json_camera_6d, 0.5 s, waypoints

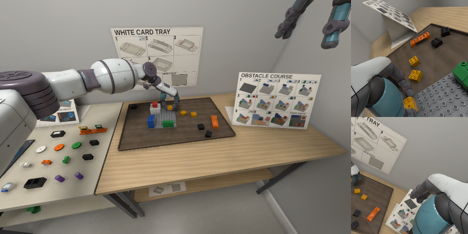R 310 -200 284, 0 75 66, 3 -66 75, 119, tips 21 -14 152, 30 130 154, 6 130 155. L -36 -70 767, 1 75 66, -100 5 -5, 26, tips 21 -35 153, 30 -80 155, 6 -82 154. Base. Head 2 41. Camera 504, 0 -75 -66
{"right": {"position": [0.310, -0.200, 0.284], "rotation": [-1.000, -0.020, 0.024, 0.031, -0.659, 0.751], "gripper": 0.119, "thumb": [0.021, -0.014, 0.152], "index": [0.030, 0.130, 0.154], "middle": [0.006, 0.130, 0.155]}, "left": {"position": [-0.036, -0.070, 0.767], "rotation": [0.068, 0.661, -0.748, -0.998, 0.049, -0.047], "gripper": 0.026, "thumb": [0.021, -0.035, 0.153], "index": [0.030, -0.080, 0.155], "middle": [0.006, -0.082, 0.154]}, "base": [0.000, 0.000, 0.000], "head": [0.031, 0.720]}

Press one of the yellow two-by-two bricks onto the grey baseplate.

{"right": {"position": [0.310, -0.200, 0.284], "rotation": [-1.000, -0.020, 0.023, 0.031, -0.659, 0.752], "gripper": 0.119, "thumb": [0.021, -0.014, 0.152], "index": [0.030, 0.130, 0.154], "middle": [0.006, 0.130, 0.155]}, "left": {"position": [-0.035, -0.063, 0.772], "rotation": [0.106, 0.658, -0.746, -0.994, 0.081, -0.070], "gripper": 0.011, "thumb": [0.026, -0.063, 0.144], "index": [0.030, -0.060, 0.148], "middle": [0.006, -0.074, 0.151]}, "base": [0.000, 0.000, 0.000], "head": [0.031, 0.720]}
